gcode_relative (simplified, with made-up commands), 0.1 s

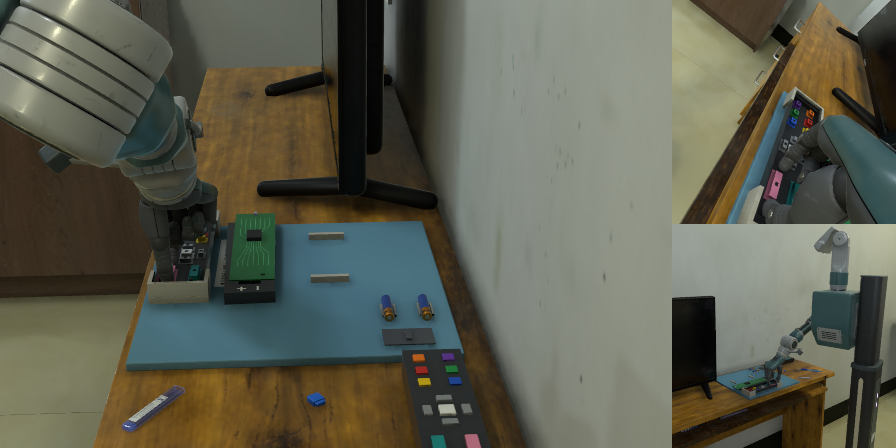R 372 -23 37, 1 5 -100, 29 96 5, 19, tips 15 23 124, 15 71 125, 7 43 71, -10 40 62, -22 40 56. Base. Camera 253 -1047 516, 27 88 -39, 95 -30 -1

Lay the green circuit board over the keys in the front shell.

G91 G1 X1.2 Y0.9 Z8.9 A0.0 B0.0 C0.0 S20.6
M100 (thumb) -0.1 -1.0 0.0
